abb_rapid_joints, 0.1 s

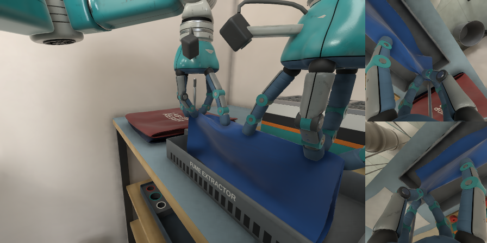R joints 108 21 -79 97 103 -82 112, 355 52 107, 0 1 -100, 96 -27 0, 0, tips 0 -8 121, 76 0 122, 0 3 118, -22 0 123. L joints 79 67 -60 115 -83 95 -129, 419 244 106, -1 -1 -100, -96 27 1, 0, tips 0 -1 121, 76 0 122, 0 -14 121, -23 0 124. Torso joints 337. Base. Head 39 15. Camera 151 59 175, 75 61 -26, 63 -78 0
T_ROB_R: MoveAbsJ [108.2,21.2,-79.2,96.8,103.5,-82.2,112.4], vmax, fine, tool0;
T_ROB_R: g_MoveTo 0.0;
T_ROB_R: Set_thumb [0.0,-7.7,120.9];
T_ROB_R: Set_index [75.6,0.0,122.1];
T_ROB_R: Set_middle [0.0,2.7,118.2];
T_ROB_R: Set_ring [-21.8,0.0,123.1];
T_ROB_L: MoveAbsJ [79.0,66.5,-59.7,115.5,-82.8,95.3,-129.2], vmax, fine, tool0;
T_ROB_L: g_MoveTo 0.0;
T_ROB_L: Set_thumb [0.0,-0.9,120.8];
T_ROB_L: Set_index [75.9,0.0,121.8];
T_ROB_L: Set_middle [0.0,-14.0,120.5];
T_ROB_L: Set_ring [-22.5,0.0,123.6];
Set_torso [336.9];
Set_base [0.0,0.0,0.0];
Set_head [38.9,15.0];

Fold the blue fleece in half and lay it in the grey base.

T_ROB_R: MoveAbsJ [107.7,21.3,-79.6,96.3,103.0,-82.1,111.6], vmax, fine, tool0;
T_ROB_R: Set_thumb [0.0,11.1,107.4];
T_ROB_R: Set_index [74.9,0.0,122.3];
T_ROB_R: Set_middle [0.0,-19.0,100.1];
T_ROB_R: Set_ring [-21.6,0.0,123.1];
T_ROB_L: MoveAbsJ [78.7,65.9,-60.1,114.6,-83.5,95.0,-129.8], vmax, fine, tool0;
T_ROB_L: Set_thumb [0.0,-18.5,105.8];
T_ROB_L: Set_index [75.6,0.0,121.9];
T_ROB_L: Set_middle [0.0,12.1,102.3];
T_ROB_L: Set_ring [-21.8,0.0,123.4];
